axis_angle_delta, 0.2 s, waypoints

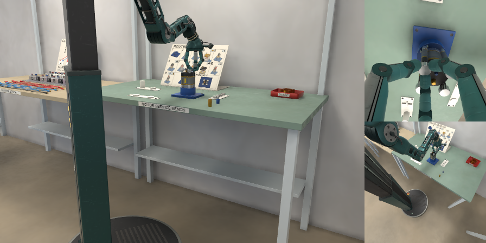R 490 320 1001, -1 1 -100, -98 -22 1, 15, tips 0 -16 151, 13 7 151, -14 8 151. Base. Camera -228 -1204 1166, 38 89 -26, 92 -39 0

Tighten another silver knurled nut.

position: 0.0 0.1 0.1; rotation: -0.01 -0.01 -1.00 31.5; gripper: 0.0; thumb: 0.0 1.7 -0.9; index: -2.2 -1.2 -1.5; middle: 2.3 -1.3 -1.6
base: 0.0 0.0 0.0
